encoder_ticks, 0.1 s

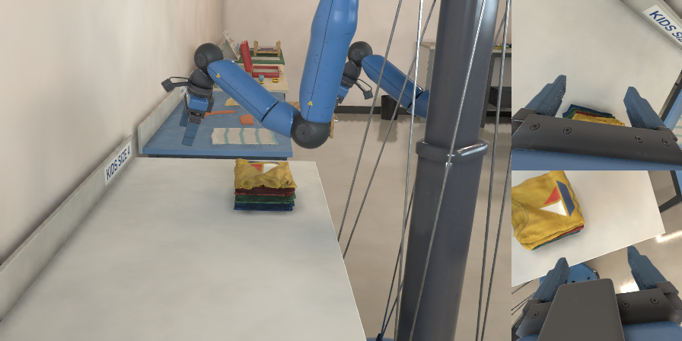R joints -24 -13 137 3 -97 -19, 388 -68 244, 40 23 -89, 67 -74 11, 94. L joints 29 2 124 4 -104 -141, 445 399 243, 36 11 -93, 86 -42 28, 92. Torso joints 794. Base. Camera -807 1113 605, 75 -58 -31, -60 -80 2
1775,1902,3606,2077,946,1836,94,2379,2066,3458,2099,865,443,92,794,0,0,2048

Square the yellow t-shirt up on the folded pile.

done
